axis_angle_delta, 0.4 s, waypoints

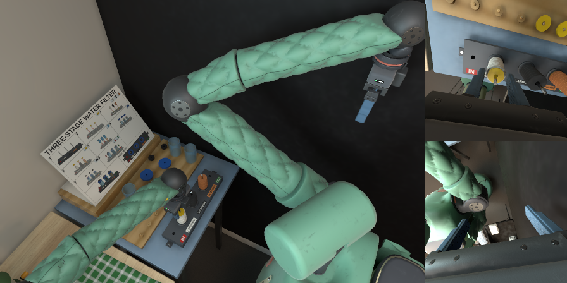R 103 -364 1523, 0 0 -100, 0 -100 0, 110. L 539 -81 991, 0 0 -100, 6 -100 0, 42. Base. Camera 133 316 2059, 34 -54 -77, -86 -51 -2

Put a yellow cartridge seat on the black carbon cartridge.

right position: 0.0 0.0 0.0; rotation: -0.17 -0.98 0.01 0.1
left position: 1.0 -0.6 3.8
base: 0.0 0.0 0.0
